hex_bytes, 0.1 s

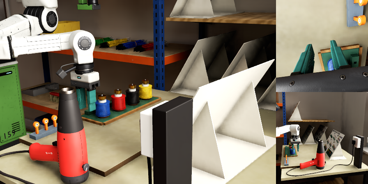R -189 381 1149, 1 100 0, -79 1 62, 37. Base. Camera 484, -1 28 96, 100 3 0

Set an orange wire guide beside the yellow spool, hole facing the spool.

8008008008008008009A26C4801800
